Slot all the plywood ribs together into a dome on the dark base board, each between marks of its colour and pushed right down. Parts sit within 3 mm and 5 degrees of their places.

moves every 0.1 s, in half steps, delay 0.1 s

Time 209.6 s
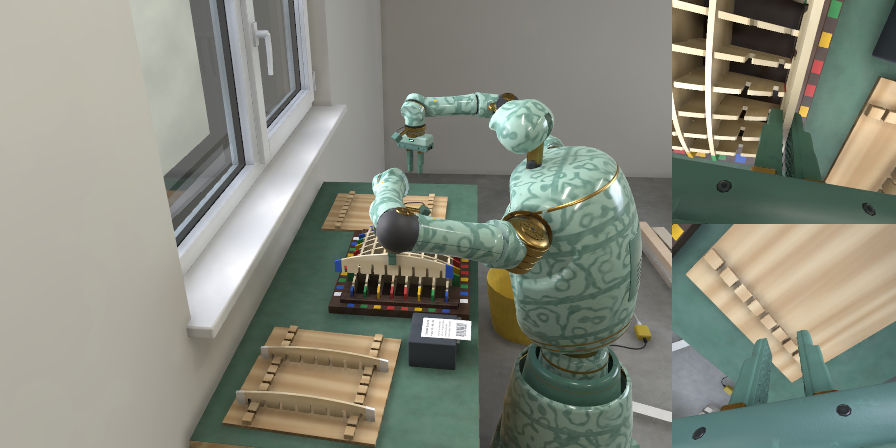C527 R550707754501600500420501561025e622655750 L521713620500600499480499402005e517652548

L524518534
L512514516
L504504505
hold
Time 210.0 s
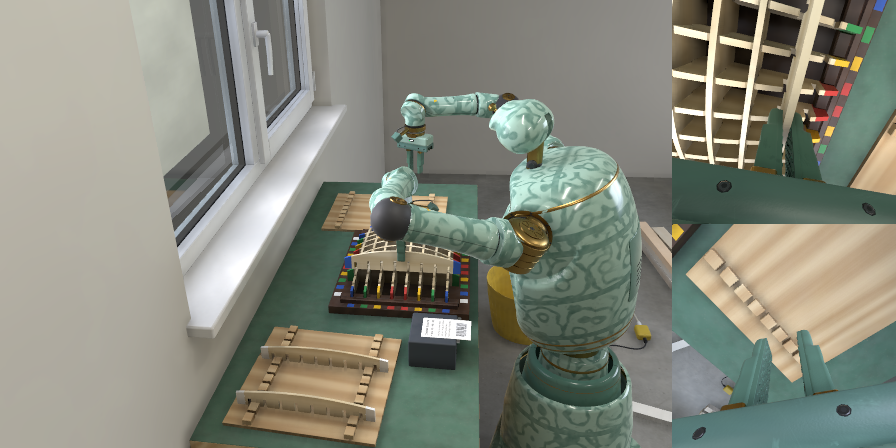C527 R550707753501600499420501561025e622655750 L526717629501600500480500402005e515651557

hold
L498498501503498500500
L496498501
L497504500
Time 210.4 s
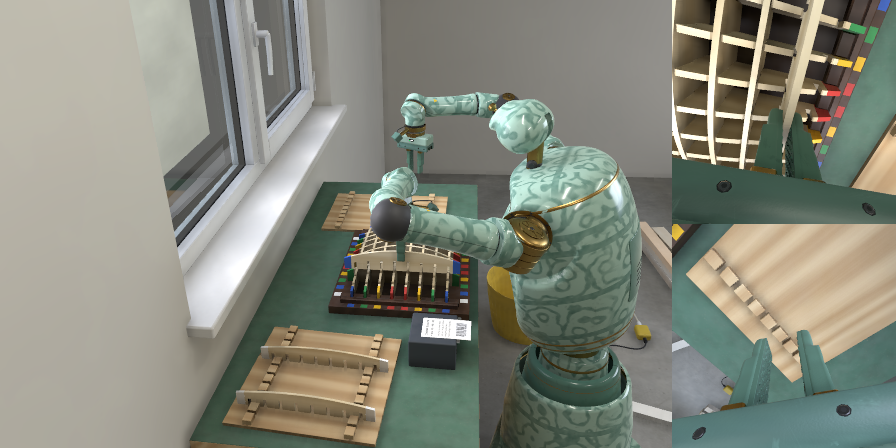C527 R550707753501600499420501561025e622655750 L526716629501600501481501402005e515652557

L499510498
L502518499
L502524499
L502526499
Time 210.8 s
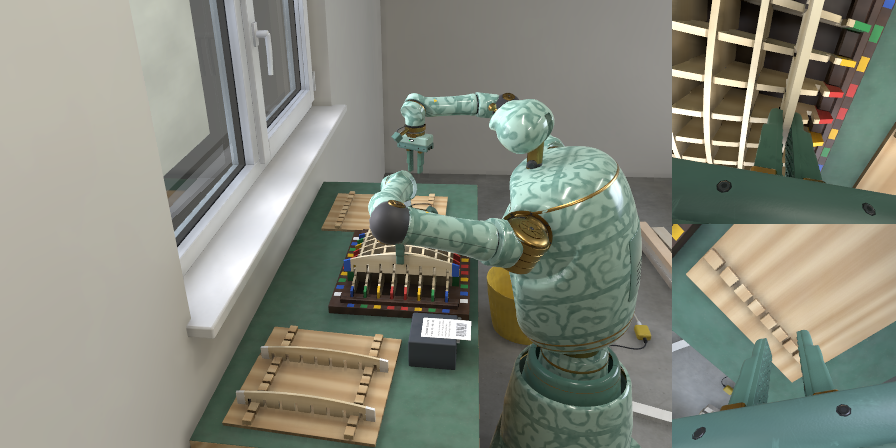C527 R550707753501600499420501561025e622655750 L526720629501600501481501402005e514653557

L502526499
L502524499
L502520499
L502520499
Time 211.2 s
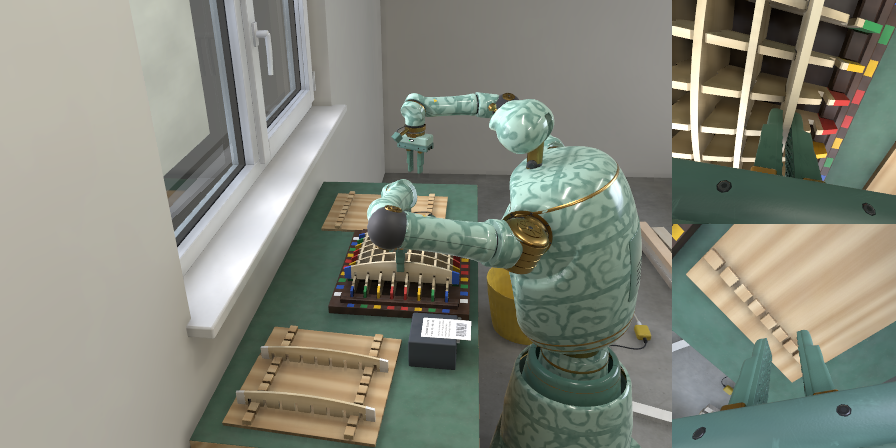C527 R550707753501600499420501561025e622655750 L525725629501600501481501402005e513656557

L500522500
L501524502
L503524500
L502518499
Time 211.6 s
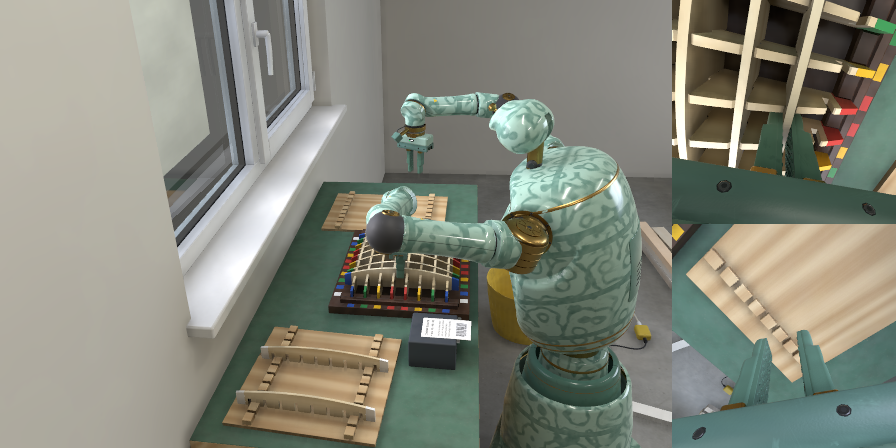C527 R550707753501600499420501561025e622655750 L525730629501600501481501402005e512659558

L502514499
hold
hold
hold
hold
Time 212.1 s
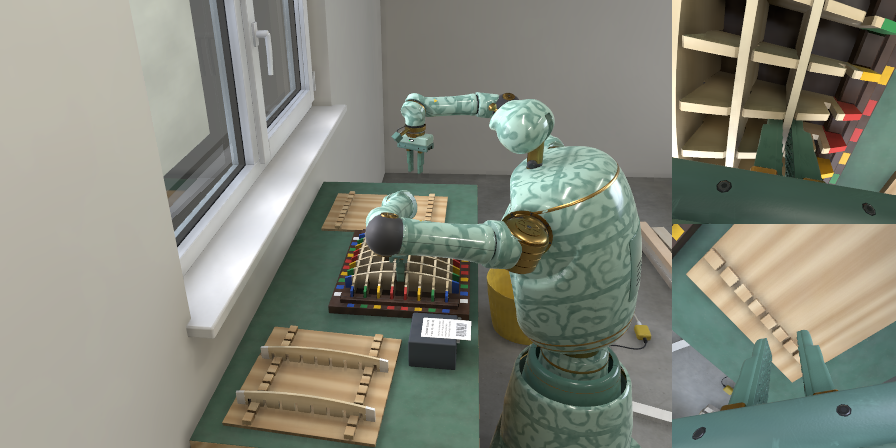C527 R550707753501600499420501561025e622655750 L525732629501600501481501402005e512661558

L502502499500500500520
L502500499
hold
hold
L500494500
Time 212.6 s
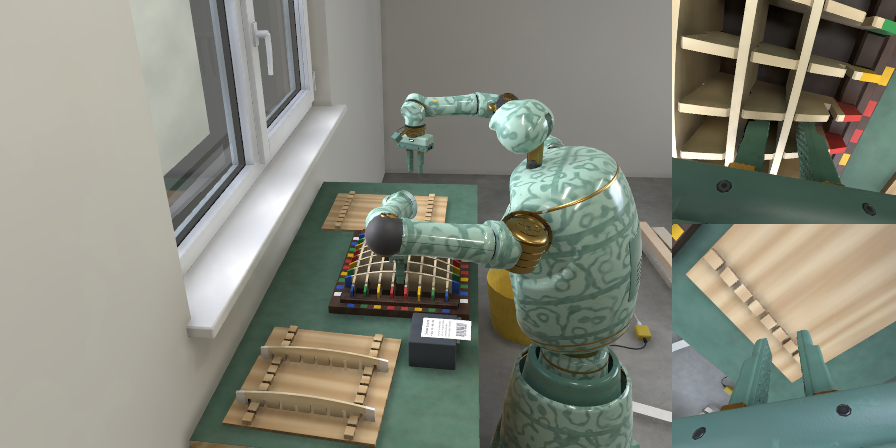C527 R550707753501600499420501561025e622655750 L526733629501600501481501402025e512661558

L500476500
L500454500
L498428497
L491412489
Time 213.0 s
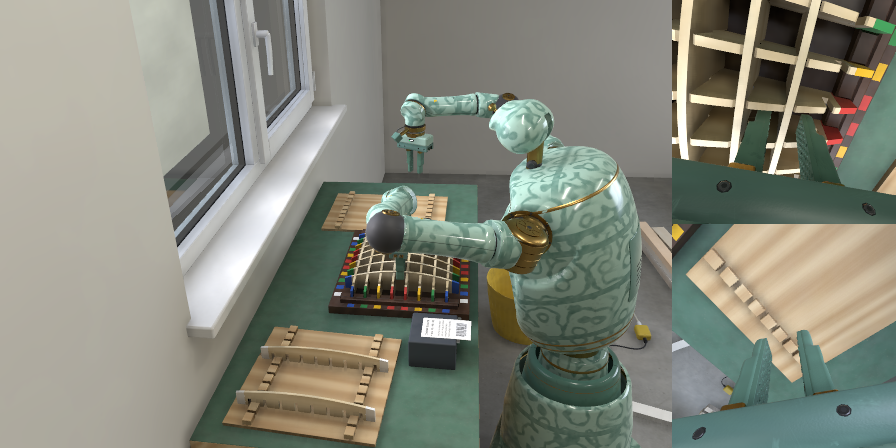C527 R550707753501600499420501561025e622655750 L525728629501600501481501402025e513658558

L471426462
L448452434
L435476416
L432490413
